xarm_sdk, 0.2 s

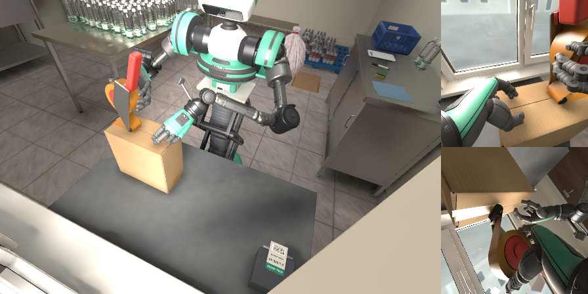R 519 -171 375, 100 -5 6, 7 87 -48, 96, tips 0 -13 120, 21 108 121, 4 106 123, -15 100 120, -32 88 109. L 529 -34 261, 10 -58 -81, -99 -3 -10, 39, tips 18 -24 123, 23 -77 125, 8 -78 124, -9 -41 64, -21 -39 58. Base. Camera 970 352 792, -66 -23 -72, -40 91 8
right.set_servo_cartesian([519.3, -171.0, 375.5, -82.8, 61.2, -86.6])
right.set_gripper_position(850)
right.move_thumb(0.1, -13.1, 120.2)
right.move_index(21.3, 108.2, 121.4)
right.move_middle(3.6, 106.2, 122.7)
right.move_ring(-14.9, 100.5, 120.1)
right.move_little(-31.5, 88.4, 108.9)
left.set_servo_cartesian([529.0, -33.6, 260.8, -172.9, -35.1, -92.4])
left.set_gripper_position(343)
left.move_thumb(18.1, -23.8, 123.0)
left.move_index(23.2, -76.9, 125.3)
left.move_middle(8.2, -78.1, 124.4)
left.move_ring(-9.5, -40.6, 64.3)
left.move_little(-21.3, -39.2, 58.1)
base.move(0.0, 0.0, 0.0)

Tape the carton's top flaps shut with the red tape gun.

right.set_servo_cartesian([521.8, -126.6, 374.0, -84.7, 54.0, -88.2])
right.set_gripper_position(800)
right.move_thumb(-2.3, 25.4, 123.5)
right.move_index(20.0, 100.4, 123.8)
right.move_middle(3.6, 94.4, 123.6)
right.move_ring(-12.8, 89.1, 121.1)
right.move_little(-26.3, 80.1, 110.3)
left.set_servo_cartesian([532.0, -16.0, 279.3, -174.4, -34.7, -91.5])
left.set_gripper_position(398)
left.move_thumb(14.8, -17.8, 123.9)
left.move_index(23.1, -76.3, 125.3)
left.move_middle(6.7, -76.9, 125.3)
left.move_ring(-9.5, -40.7, 64.4)
left.move_little(-21.5, -39.5, 57.7)
